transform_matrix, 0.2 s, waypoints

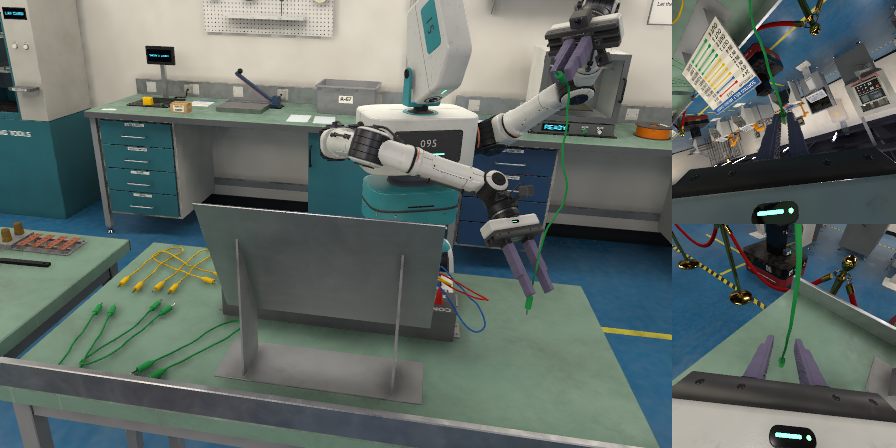R 629 77 152, 76 12 -64, 15 -99 -1, 38. L 640 32 604, 63 -66 -41, 77 59 23, 12. Base. Camera 1521 -591 725, -89 22 -39, 23 97 3
right matrix: 0.633 0.153 0.759 0.629 0.094 -0.988 0.121 0.077 0.769 -0.005 -0.639 0.152; gripper: 0.038
left matrix: -0.089 0.775 0.626 0.640 0.458 0.590 -0.665 0.032 -0.884 0.228 -0.408 0.604; gripper: 0.012
base: 0.000 0.000 0.000

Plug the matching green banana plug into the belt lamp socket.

right matrix: 0.633 0.153 0.759 0.627 0.094 -0.988 0.121 0.076 0.768 -0.005 -0.640 0.150
left matrix: -0.089 0.775 0.626 0.640 0.458 0.590 -0.665 0.033 -0.884 0.228 -0.408 0.604; gripper: 0.000
